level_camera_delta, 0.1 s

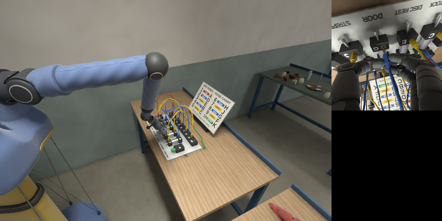R -26 905 1036, 51 79 33, -23 -24 94, 5, tips 0 -16 159, 15 14 161, -15 9 158. Base. Camera 1847, -1 57 82, 100 2 0

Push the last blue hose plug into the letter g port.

R502508501504500495495t500504498i500492496m500500500 B500500500
